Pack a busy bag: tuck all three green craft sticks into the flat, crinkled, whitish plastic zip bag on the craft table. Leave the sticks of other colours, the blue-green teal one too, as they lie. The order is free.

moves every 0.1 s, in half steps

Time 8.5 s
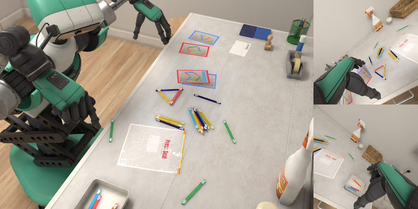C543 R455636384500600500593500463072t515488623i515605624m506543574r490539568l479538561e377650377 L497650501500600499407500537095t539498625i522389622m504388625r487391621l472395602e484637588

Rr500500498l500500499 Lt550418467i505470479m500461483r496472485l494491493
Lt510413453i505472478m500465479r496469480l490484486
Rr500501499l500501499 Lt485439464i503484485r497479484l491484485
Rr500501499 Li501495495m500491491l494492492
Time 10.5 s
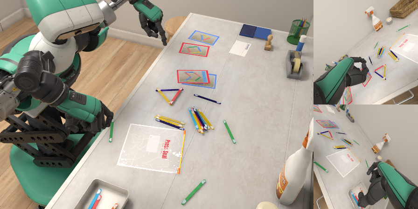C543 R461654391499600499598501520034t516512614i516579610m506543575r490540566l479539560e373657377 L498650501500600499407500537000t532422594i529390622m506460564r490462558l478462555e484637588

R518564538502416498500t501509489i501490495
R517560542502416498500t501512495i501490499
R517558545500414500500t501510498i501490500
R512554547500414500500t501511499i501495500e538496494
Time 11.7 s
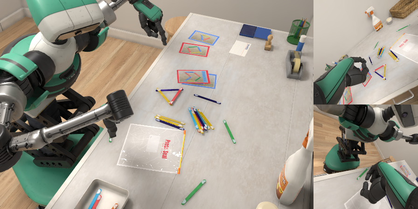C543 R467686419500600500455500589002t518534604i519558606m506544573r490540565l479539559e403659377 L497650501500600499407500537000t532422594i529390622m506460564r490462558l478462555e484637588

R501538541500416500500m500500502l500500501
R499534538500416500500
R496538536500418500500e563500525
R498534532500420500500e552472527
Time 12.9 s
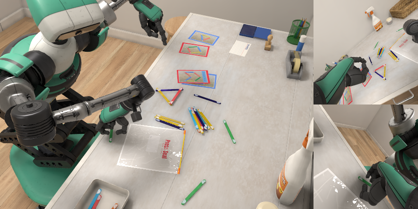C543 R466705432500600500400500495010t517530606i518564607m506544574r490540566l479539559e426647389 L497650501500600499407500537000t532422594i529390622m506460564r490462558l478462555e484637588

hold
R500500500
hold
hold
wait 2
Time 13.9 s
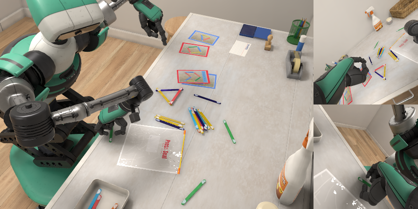C543 R465706432500600500400500495010t517530606i518564607m506544574r490540566l479539559e425648388 L497650501500600499407500537000t532422594i529390622m506460564r490462558l478462555e484637588

R491506503
R493508503
R496510501
R498510500
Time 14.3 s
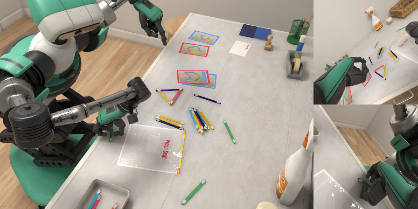C543 R463708433500600500400500495010t517530606i518564607m506544574r490540566l479539559e424648388 L497650501500600499407500537000t532422594i529390622m506460564r490462558l478462555e484637588

R500508500
R500506500
R500506500
R500506500e502496502
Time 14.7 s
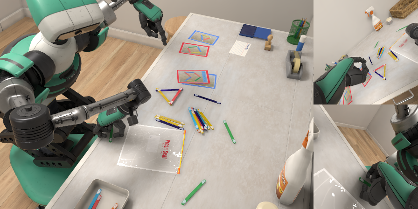C543 R463709433500600500400500495010t517530606i518564607m506544574r490540566l479539559e425649388 L497650501500600499407500537000t532422594i529390622m506460564r490462558l478462555e484637588

R500508500
R500500500i500500501
hold
hold
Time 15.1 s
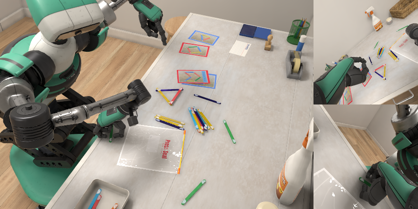C543 R463710433500600500400500495010t517530606i518564607m506544574r490540566l479539559e425649388 L497650501500600499407500537000t532422594i529390622m506460564r490462558l478462555e484637588

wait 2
R500500500
Rt500501500i500498500
Rt500505500i500495500
hold
Ri500495500
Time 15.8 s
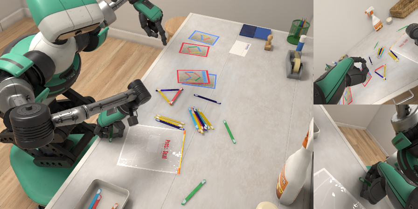C543 R463710433500600500400500495003t517534606i518560608m506544574r490540566l479539559e425649388 L497650501500600499407500537000t532422594i529390622m506460564r490462558l478462555e484637588

Ri500495500
Rt500501500
Rt500502500i500495500
Rt500503500i500495500
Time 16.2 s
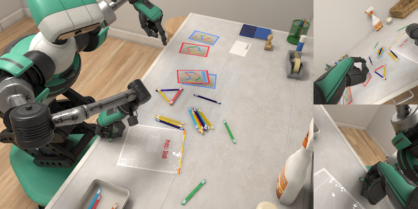C543 R463709433500600500400500495000t517535606i519556608m506544574r490540566l479539559e425649388 L497650501500600499407500537000t532422594i529390622m506460564r490462558l478462555e484637588

Rt500503500i500498500
Rt500500499i500498499
Rt501502498i501497498m500500497r500500497l500501498
Rl500500497
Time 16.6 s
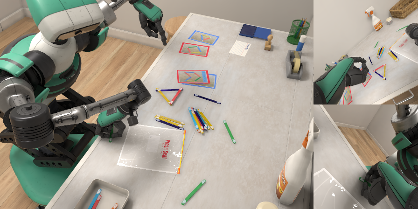C543 R463709433500600500400500495000t518535606i519555608m506544572r490540564l479539558e425649388 L497650501500600499407500537000t532422594i529390622m506460564r490462558l478462555e484637588

Rt501503499m500500497r500500497
Rt500503499i500497499m500500497r500500497l500500498
hold
Rm500500497r500501498l501501498
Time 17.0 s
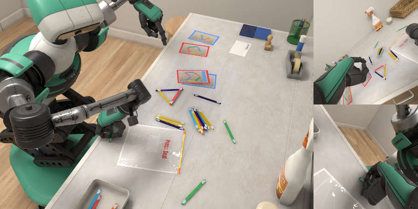C543 R463709433500600500400500495000t518535606i519555608m506544569r490540561l479539556e425649388 L497650501500600499407500537000t532422594i529390622m506460564r490462558l478462555e484637588

R500492500
R504480499500502500500
R513472498500508500500m500500499r500501498l500501499
R519470497500516500500
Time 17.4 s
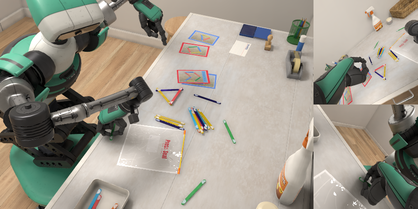C543 R465705432500600500400500499000t518535606i519555608m506544567r490541560l479541554e425648388 L497650501500600499407500537000t532422594i529390622m506460564r490462558l478462555e484637588

R521474496500532498500
R521478496500550498500e490492496
R525482494500566500500e487494494
R532480493500578500500e480498488
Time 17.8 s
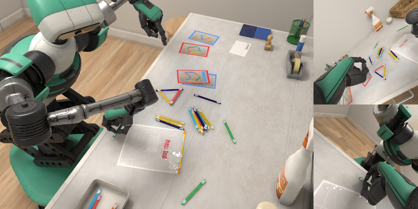C543 R470701431500600500407500537000t518535606i519555608m506544567r490542559l479541554e423646388 L497650501500600499407500537000t532422594i529390622m506460564r490462558l478462555e484637588

R540480491502586500500e476500486
R546480490502590500500e476498486
R553482489500594498500e474498487
R557482488500594498500e472498487
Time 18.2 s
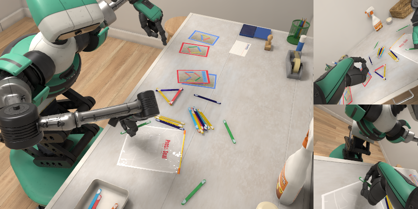C543 R481697429500600500450500586000t518535606i519555608m506544567r490542559l479541554e419646385 L497650501500600499407500537000t532422594i529390622m506460564r490462558l478462555e484637588

R561484486500594498500e473494489
R563486487500594498500e475496490
R565486487500594498500e475492492
R567488487500594498500e479496492
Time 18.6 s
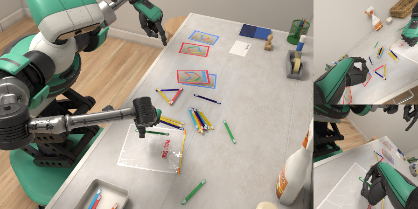C543 R494694427499600500515500599000t518535606i519555608m506544567r490542559l479541554e414645384 L498650501500600499407500537000t532422594i529390622m506460564r490462558l478462555e484637588

R571488486500594498500i501496498e481494495
R573492488501594496500e492488501
R573492486505594495500e491478505 L500514488498506500500
R571494486509594493500e497482506 L501534472498512498500
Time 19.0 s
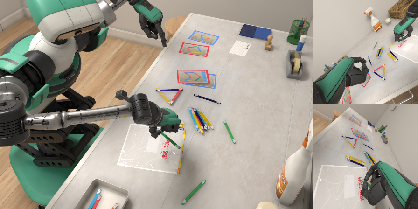C543 R510692424500600503574498567000t518535606i519555608m506544567r490542559l479541554e412642384 L497652500500600499408501540000t532422594i529390622m506460564r490462558l478462555e485638588

R572494484514592492500e503486507 L500548455496518497500
R569496486516592491500e513492508 L497554445494522497500
R567498487518590491500 L494558438495526495500
R563500490516586491500e528470527 L493560434495528495500
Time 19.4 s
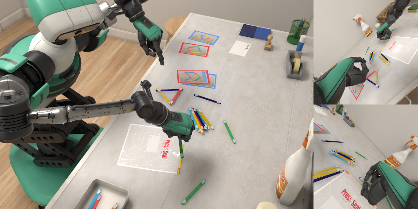C543 R524692421509599512599490507000t518535606i519555608m506544567r490542559l479541554e414639386 L497663488503600496416504554000t532422594i529390622m506460564r490462558l478462555e488641584

R561498490516586491500e538484527 L493562426493528495500
R561502490515588493500e552508525 L492564419491530494500
R561504490515592493500 L488564415491532494500
R556506491516594491500 L486562414491534494500
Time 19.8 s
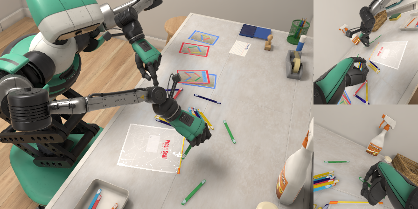C543 R537692418523596514583489445000t518535606i519555608m506544567r490542559l479541554e425638392 L495677470505599491430510571000t532422594i529390622m506460564r490462558l478462555e494645576

R550504494516592491500 L484560414491534494500e525526450
R546506494515588493500 L484560414491536494500e521524449
R537506496513580494500 L486558418491536494500
R529508499511574496500 L485556424491536494500
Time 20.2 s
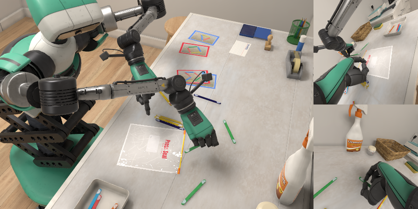C543 R547693417534594508536495407000t518535606i519555608m506544567r490542559l479541554e439638405 L493689453506599485451516585000t532422594i529390622m506460564r490462558l478462555e498651565

R522510500511564498500 L485554434491536494500
R522510500509552497500 L489548443491534494500
R518514499505536497500e535532543 L493542458491530494500
R513520498e523530522 L493536470493526495500e504520487
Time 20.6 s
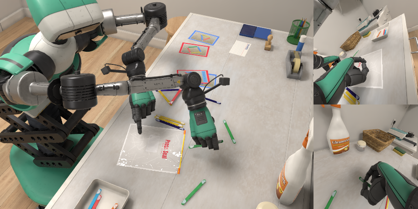C543 R551696416538593501503500400000t518535606i519555608m506544567r490542559l479541554e449644417 L490699442506598479472522594000t532422594i529390622m506460564r490462558l478462555e501658558

R507518497500504500500 L496536479494518497500
L496536485
L497530493
L498514498
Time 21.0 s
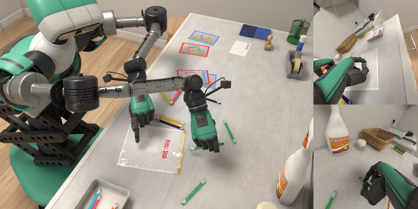C543 R552698416538593501503500400000t518535606i519555608m506544567r490542559l479541554e451647418 L490706439505597477478524595000t532422594i529390622m506460564r490462558l478462555e501662556

R500498500
hold
R500500500
hold
L500500500
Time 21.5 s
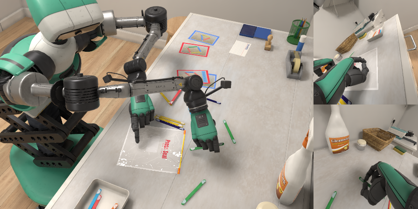C543 R552698416538593501503500400000t518535606i519555608m506544567r490542559l479541554e451647418 L490706439505597477478524595000t532422594i529390622m506460564r490462558l478462555e502662556

L500504500
L500510500
L500510498
L500510498
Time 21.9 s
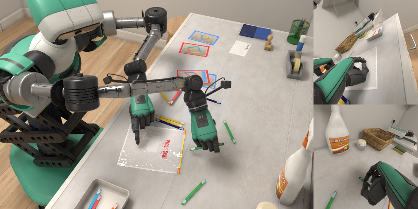C543 R552698416538593501503500400000t518535606i519555608m506544567r490542559l479541554e451647418 L490708439505597477478524595000t532422594i529390622m506460564r490462558l478462555e502663556

L498508500
L498506500
L498504500
L500504500
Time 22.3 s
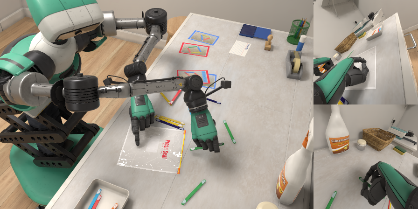C543 R552698416538593501503500400000t518535606i519555608m506544567r490542559l479541554e451647418 L490709439505597477478524595000t532422594i529390622m506460564r490462558l478462555e502664556

hold
hold
R498500500
R494508497501500506500
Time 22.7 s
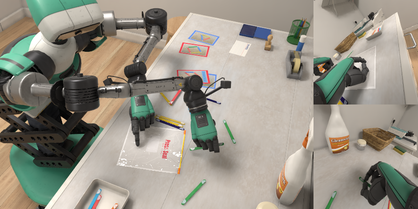C543 R552698416537593501503500400000t518535606i519555608m506544567r490542559l479541554e451647418 L490710439505597477478524595000t532422594i529390622m506460564r490462558l478462555e502664556

R489516494502498513500
R489518496502496513500 L500500500
R490514496500498510500 L500502498
R494508497
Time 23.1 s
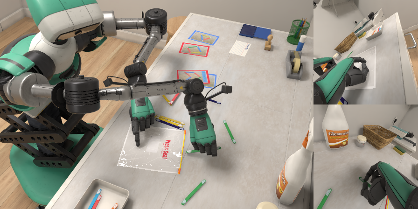C543 R550702415530595502504501400000t518535606i519555608m506544567r490542559l479541554e451648418 L490710439505597477478524595000t532422594i529389621m506460564r490462558l478462555e502665556

L498500500
Li500501500
R498498500
L500500500
L500502500i500501500
